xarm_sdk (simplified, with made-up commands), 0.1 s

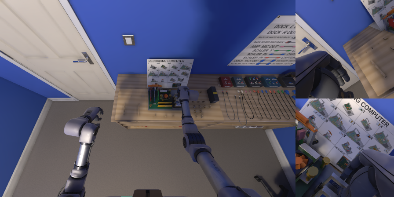R 635 -287 112, 4 1 -100, 100 6 4, 9, tips 15 34 124, 21 59 126, 5 58 125, -12 43 56, -28 40 51. L 391 330 246, 0 0 -100, -100 -3 0, 21, tips 15 -29 125, 22 -65 125, 5 -64 125, -11 -40 66, -27 -37 59. Base. Head 0 66. Camera 220 0 926, 41 0 -91, 0 -100 0
right.set_servo_cartesian([634.8, -286.9, 112.4, 177.9, -0.2, 93.5])
right.set_gripper_position(83)
right.move_thumb(15.0, 33.8, 123.8)
right.move_index(21.5, 58.7, 125.8)
right.move_middle(5.0, 57.6, 125.4)
right.move_ring(-11.8, 43.1, 55.5)
right.move_little(-27.8, 40.3, 50.8)
left.set_servo_cartesian([391.3, 330.2, 246.5, -179.9, 0.1, -88.2])
left.set_gripper_position(183)
left.move_thumb(14.8, -28.8, 124.6)
left.move_index(22.0, -64.6, 125.3)
left.move_middle(5.0, -64.3, 125.2)
left.move_ring(-11.3, -40.1, 65.9)
left.move_little(-27.0, -37.3, 59.5)
base.move(0.0, 0.0, 0.0)
head.move(0.1, 65.8)

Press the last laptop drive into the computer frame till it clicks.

right.set_servo_cartesian([634.7, -286.7, 112.4, 177.9, -0.2, 93.5])
right.set_gripper_position(144)
right.move_thumb(15.0, 30.3, 123.4)
right.move_index(21.4, 62.0, 124.8)
right.move_middle(5.0, 60.8, 124.9)
right.move_ring(-11.7, 43.2, 55.5)
right.move_little(-27.6, 40.4, 50.8)
left.set_servo_cartesian([391.4, 330.1, 246.5, -180.0, 0.1, -88.2])
left.set_gripper_position(182)
left.move_thumb(14.9, -28.9, 124.6)
left.move_index(21.8, -65.0, 125.2)
left.move_middle(5.0, -64.6, 125.2)
left.move_ring(-11.6, -40.5, 65.2)
left.move_little(-27.3, -37.3, 59.0)
